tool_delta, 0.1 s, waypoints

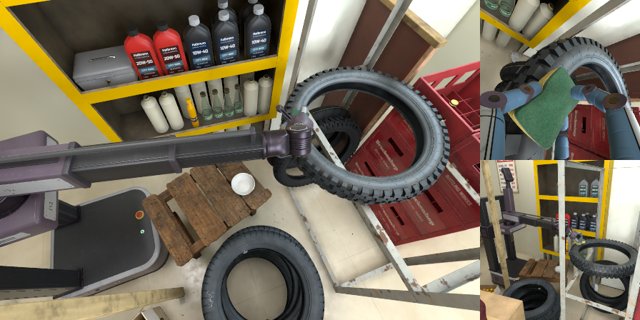R 208 694 529, 23 61 75, 93 -36 1, 46, tips 0 -37 147, 22 12 147, -26 19 148. Camera 1553, -2 89 46, 100 2 0

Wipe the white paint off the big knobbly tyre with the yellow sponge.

R495499501500499500484t500504499i500500500m504493499
